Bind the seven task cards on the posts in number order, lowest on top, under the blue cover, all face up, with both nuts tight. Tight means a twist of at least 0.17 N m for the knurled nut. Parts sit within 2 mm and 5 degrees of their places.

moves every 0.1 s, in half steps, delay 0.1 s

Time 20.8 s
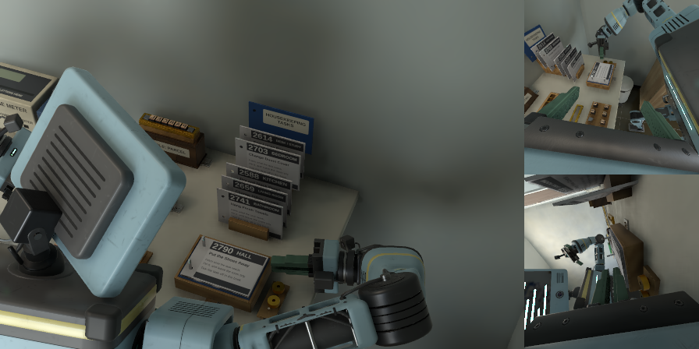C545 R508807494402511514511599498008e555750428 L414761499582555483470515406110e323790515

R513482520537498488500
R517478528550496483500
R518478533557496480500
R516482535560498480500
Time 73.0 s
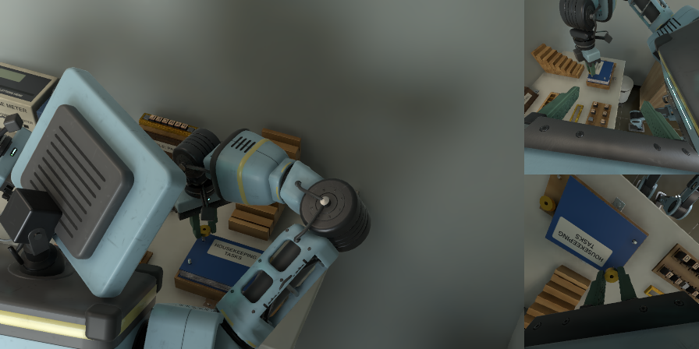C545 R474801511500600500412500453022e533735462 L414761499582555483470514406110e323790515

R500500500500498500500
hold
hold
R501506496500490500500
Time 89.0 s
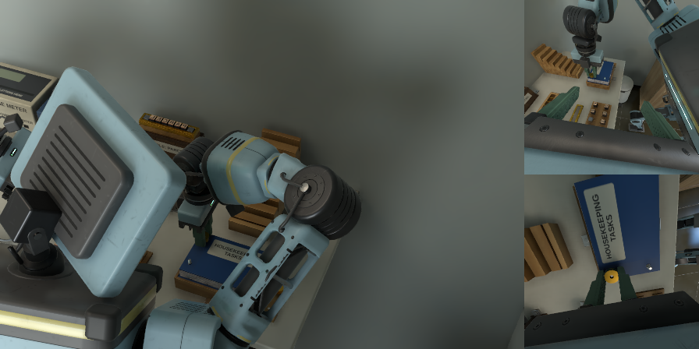C545 R473806510500600501470501405022e529728461 L414761499582555483470515406110e323790515

R500500500499388502500
R499500502499388502500
R500500500499388502500e511524506
R500500500499388502500
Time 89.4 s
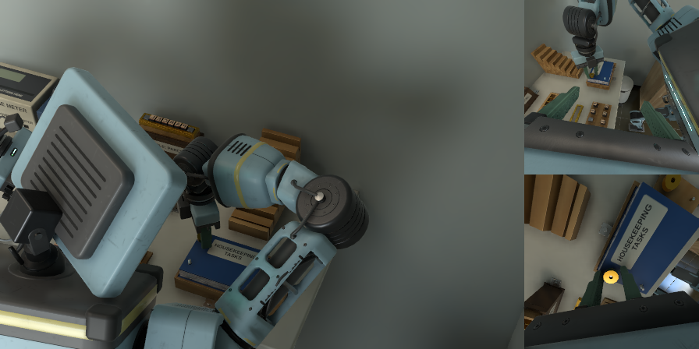C545 R473806510500600500550500413031e532735463 L414761499582555483470515406110e323790515

R500500500499388502500e511524506
R500500500500388500500
R500500500499388502500e508522506
R500500500499388502500
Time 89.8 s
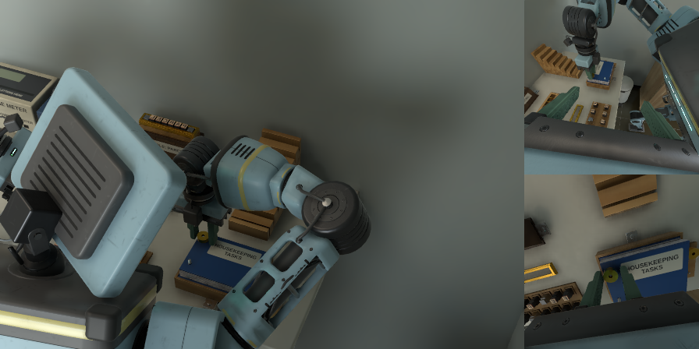C545 R473806510501600500598499480031e534739464 L414761499582555483470515406110e323790515

R499500502500388503500e508520503
R500500500499388502500
R500500500499388502500e504518505
R500500500499388502500
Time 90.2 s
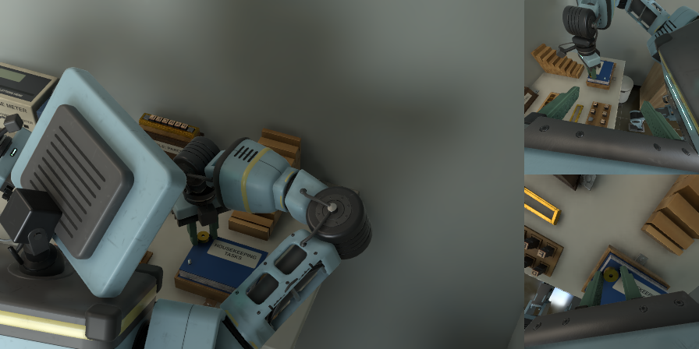C545 R473806510500600500580500560031e535743465 L414761499582555483470515406110e323790515

R500502500499390502500e504518505
R500500500500388500500
R500500500500388503500e505520504
R500500500499388502500
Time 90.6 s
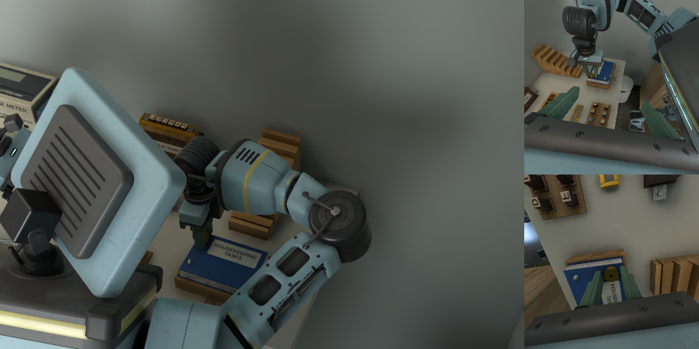C545 R473806510501600500508500600031e536747466 L414761499582555483470515406110e323790515

R500500500499388502500e501516506
R500500500499388502500
R500500500499392502500e502516504
R500500500500392500500
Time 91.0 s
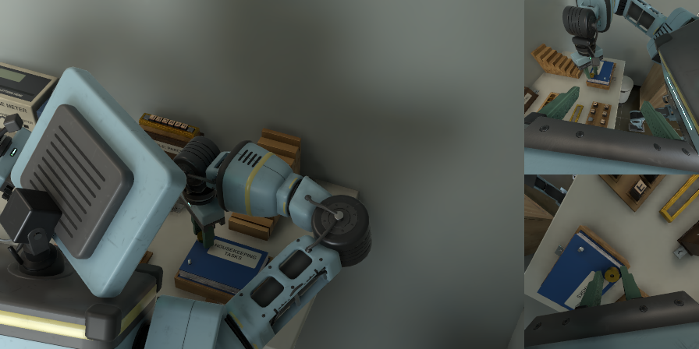C545 R473806510500600500439500579031e537749466 L414761499582555483470515406110e323790515

R500500500500390500500
R500500500499390502500
R500500500499390502500
R500500500499394502500e500510503
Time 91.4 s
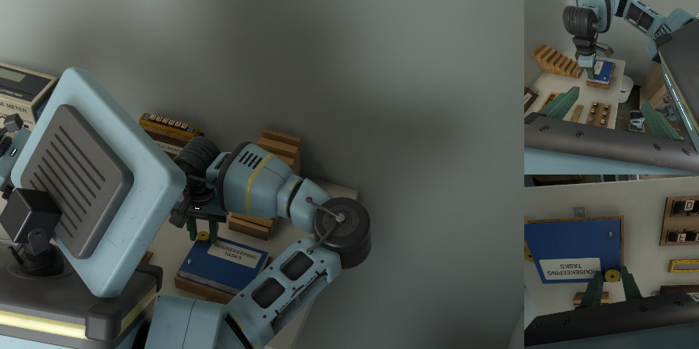C545 R473806510500600500400500499031e537751466 L414761499582555483470515406110e323790515

R500500500500430500500
R500500500500478500482
R500500500500538500500
R500500500500586500500e498494499
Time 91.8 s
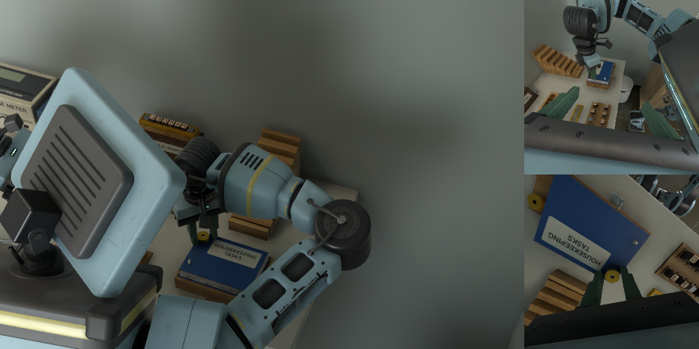C545 R473806510500600500409500459029e537752467 L414761499582555483470515406110e323790515

R500500500501608498500
R502500501500612497500e500488497
R502500501500612497500
R503500500500614497500e497486498
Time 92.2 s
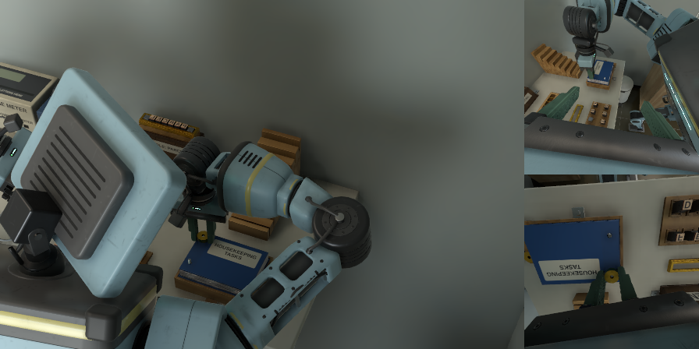C545 R473806510500600500405500530023e537750466 L414761499582555483470515406110e323790515

R503500500501614498500
R504500498501612498500e499486494
R502500497500612497500
R504502498500612497500e497486498
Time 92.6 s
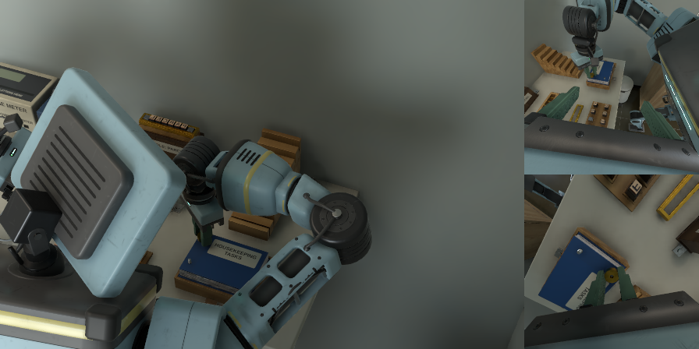C545 R473806510499600500460500592022e536747466 L414761499582555483470515406110e323790515

R503500500500612497500
R504500498500612497500e495484496
R504500498500612497500
R504502498500612497500e495484496
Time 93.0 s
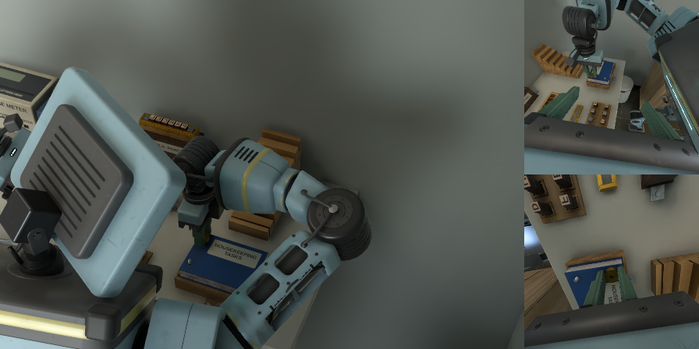C545 R473806510499600500542500591022e535743465 L414761499582555483470515406110e323791515

R504502498501612496500
R502500497501612496500e492480497
R502500497500614497500
R502502497500612497500e492482497
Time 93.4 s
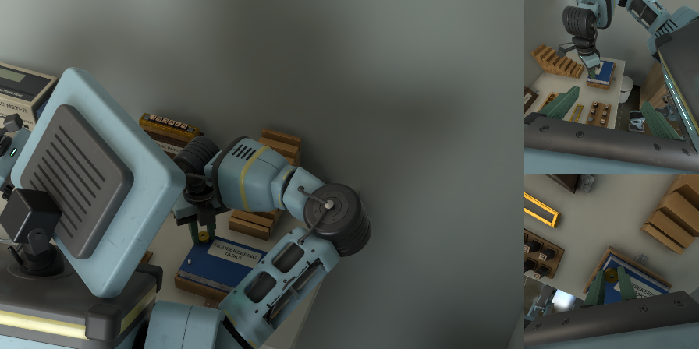C545 R473806511499600500596500529022e534740464 L414761499582555483470515406110e323790515

R502500497500612497500
R502500497500612497500
R502500497500612497500e488476496
R502500497500612497500
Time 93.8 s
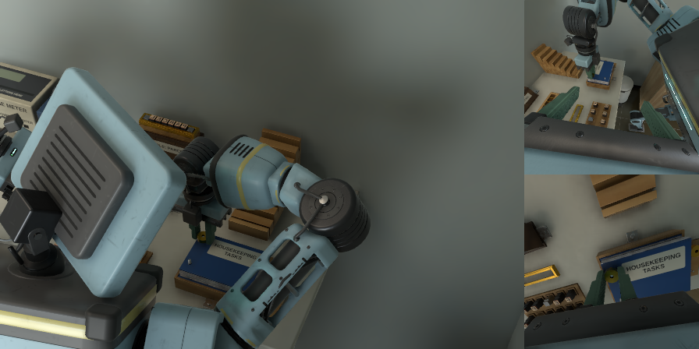C545 R473806511499600501585501447022e532735463 L414761499582555483470514406110e323790515

R502502497498612499500e485476496
R502502497497612498500
R501502498498612496500e481474498
R501502498500608497500
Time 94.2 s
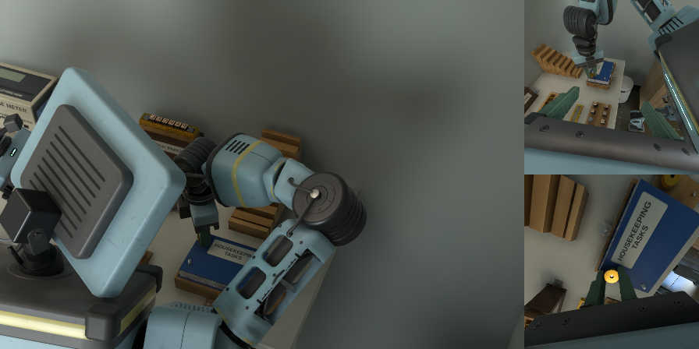C545 R473806510499600501517501401022e529729461 L414761499582555483470515406110e323790515

R501502498498570499500
R501500498498526499500
hold
hold
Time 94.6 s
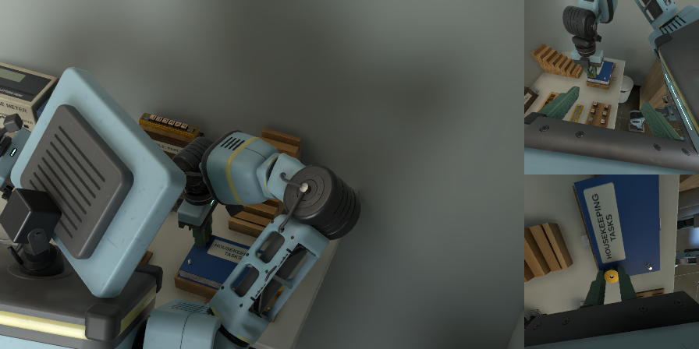C545 R473806510500600500465500406022e527725461 L414761499582555483470514406110e323790515

R501502498500452500510e520532507
R500500500499404502509e530552513
R502500501499388502500
R499500502500388500500e512526507
